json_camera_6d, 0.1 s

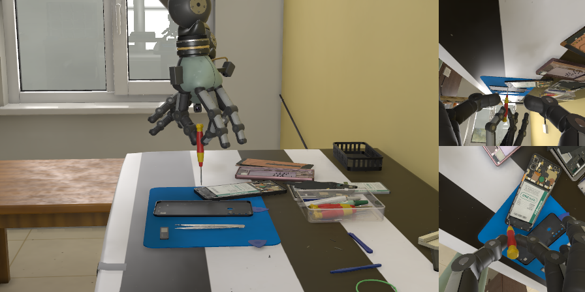R -35 -17 1176, 8 98 16, 75 5 -66, 6, tips 0 -13 144, 23 78 145, 0 10 146, -23 78 145. L -36 -36 1350, 4 84 -53, 100 -1 6, 29, tips 0 25 129, 23 -102 129, 0 -22 131, -23 -103 129. Base. Camera 1051, 0 -97 -22
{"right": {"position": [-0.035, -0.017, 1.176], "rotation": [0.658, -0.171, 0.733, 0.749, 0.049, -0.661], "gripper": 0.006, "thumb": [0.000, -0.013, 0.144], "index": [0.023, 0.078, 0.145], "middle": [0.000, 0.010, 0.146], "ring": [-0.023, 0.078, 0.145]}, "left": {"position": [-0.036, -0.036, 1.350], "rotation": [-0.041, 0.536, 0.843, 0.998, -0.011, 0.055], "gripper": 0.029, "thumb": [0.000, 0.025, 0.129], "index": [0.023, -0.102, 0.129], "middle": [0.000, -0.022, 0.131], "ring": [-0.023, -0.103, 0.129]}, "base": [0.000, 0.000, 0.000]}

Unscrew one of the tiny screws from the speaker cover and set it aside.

{"right": {"position": [-0.035, -0.018, 1.177], "rotation": [0.941, -0.085, 0.326, 0.334, 0.109, -0.936], "gripper": 0.000, "thumb": [0.000, 0.005, 0.134], "index": [0.023, 0.078, 0.145], "middle": [0.000, -0.020, 0.128], "ring": [-0.023, 0.078, 0.145]}, "left": {"position": [-0.036, -0.036, 1.350], "rotation": [-0.040, 0.535, 0.844, 0.998, -0.011, 0.055], "gripper": 0.029, "thumb": [0.000, 0.025, 0.129], "index": [0.023, -0.102, 0.129], "middle": [0.000, -0.022, 0.130], "ring": [-0.023, -0.102, 0.130]}, "base": [0.000, 0.000, 0.000]}
